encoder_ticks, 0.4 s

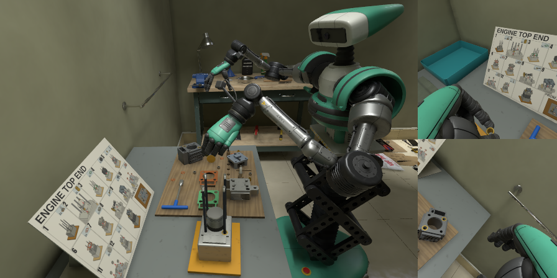R joints 73 62 -42 112 69 -88 31, 510 -251 325, 1 1 -100, 99 16 1, 96, tips 15 -12 123, 21 106 124, 4 106 125, -13 107 122, -28 104 102. L joints 48 55 -26 117 33 -98 96, 550 308 276, 39 -25 -88, -53 -85 1, 0, tips 16 -36 125, 16 -57 126, 6 -44 69, -10 -41 61, -21 -40 55. Torso joints 278. Base. Camera 506 967 646, 5 -89 -44, -100 -3 -4
2875,2752,1565,3322,2836,1051,2406,96,15,-12,123,21,106,124,4,106,125,-13,107,122,-28,104,102,2595,2669,1752,3375,2428,930,3145,0,16,-36,125,16,-57,126,6,-44,69,-10,-41,61,-21,-40,55,278,0,0,2048

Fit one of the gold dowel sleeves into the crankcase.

2875,2752,1565,3323,2836,1050,2406,96,15,-12,123,21,106,124,4,106,125,-13,107,122,-28,104,102,2334,2895,1996,3396,2602,1092,3101,0,17,-43,123,17,-51,124,6,-44,69,-10,-41,61,-21,-40,55,278,0,0,2048
